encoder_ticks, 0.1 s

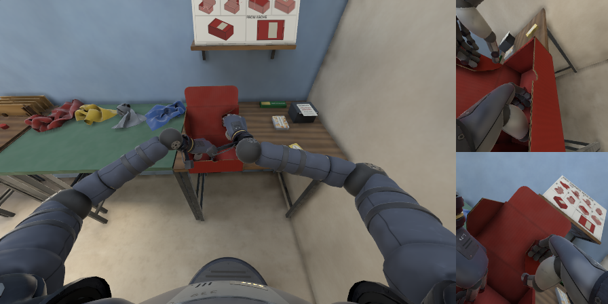R joints 62 26 -78 110 -5 -69 76, 604 8 1016, 60 14 -79, 77 19 61, 37, tips 15 21 124, 21 73 126, 4 72 125, -12 73 122, -28 76 109. L joints 46 38 -55 101 57 -61 -13, 549 105 888, 14 6 -99, -50 86 -2, 40, tips 14 -20 124, 21 -75 125, 4 -76 125, -13 -77 121, -28 -79 109. Torso joints 715. Base. Head 1 49. Camera 124 0 1425, 66 1 -75, 1 -100 0
2748,2348,1162,3299,1993,1267,2907,37,15,21,124,21,73,126,4,72,125,-12,73,122,-28,76,109,2574,2478,1424,3197,2701,1353,1902,40,14,-20,124,21,-75,125,4,-76,125,-13,-77,121,-28,-79,109,715,0,0,2048,2056,2602

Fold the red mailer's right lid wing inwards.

2751,2376,1158,3376,2043,1211,2894,37,15,21,124,21,74,125,4,74,126,-12,74,122,-28,76,109,2562,2477,1418,3179,2702,1368,1888,44,15,-17,125,21,-76,125,4,-75,125,-13,-77,121,-28,-79,109,715,0,0,2048,2054,2602
